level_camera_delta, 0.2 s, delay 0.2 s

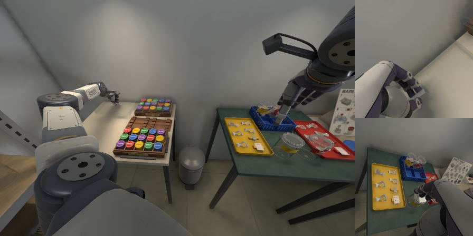R 301 208 275, 0 100 0, 64 0 77, 96, tips 15 -12 123, 21 106 124, 4 106 125, -13 107 122, -28 104 102. L -464 493 752, -13 99 11, -6 10 -99, 4, tips 15 -37 124, 24 -56 125, 6 -57 124, -10 -40 59, -20 -38 57. Base. Camera 543, 0 65 76, 100 0 0

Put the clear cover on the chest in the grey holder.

R500494500 L500493500500500500496t503474489i497513495m499512494r500500500l501500501 B500500500
